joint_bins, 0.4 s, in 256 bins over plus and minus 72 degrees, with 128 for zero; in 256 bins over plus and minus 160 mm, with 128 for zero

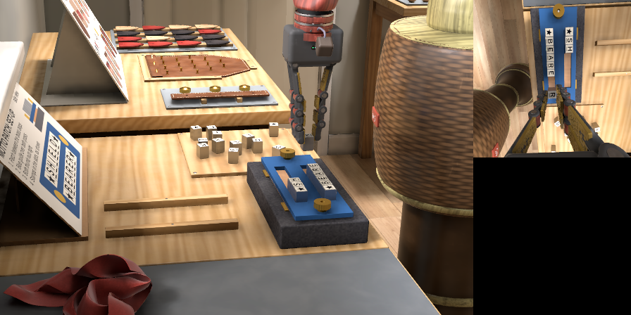R joints -39 10 39 108 -2 22 122, 372 269 113, 1 -1 -100, 99 16 0, 18. Torso joints 261. Camera 527 1555 555, -2 -93 -36, -100 2 1

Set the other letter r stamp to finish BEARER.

126 131 130 126 128 125 130 24 128
